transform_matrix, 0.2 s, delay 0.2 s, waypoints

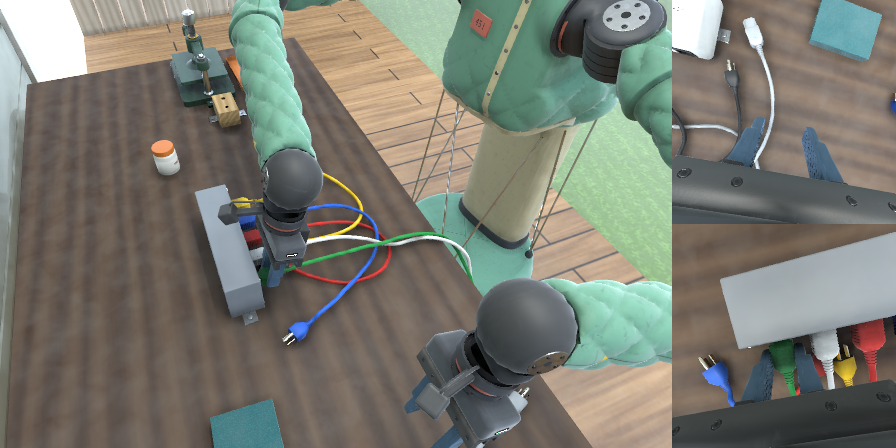R 862 219 50, 24 -5 -97, -19 -98 0, 25. L 830 579 127, 33 -7 -94, -19 -98 0, 46. Camera 1037 682 712, -37 -56 -74, -84 54 1
right matrix: 0.951 -0.190 0.243 0.862 -0.183 -0.982 -0.049 0.219 0.248 0.002 -0.969 0.050; gripper: 0.025
left matrix: 0.925 -0.187 0.331 0.830 -0.175 -0.982 -0.066 0.579 0.338 0.003 -0.941 0.127; gripper: 0.046

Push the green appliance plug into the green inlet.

right matrix: 0.947 -0.197 0.255 0.878 -0.189 -0.980 -0.056 0.216 0.261 0.005 -0.965 0.050; gripper: 0.015
left matrix: 0.925 -0.187 0.331 0.830 -0.175 -0.982 -0.066 0.579 0.337 0.003 -0.941 0.128
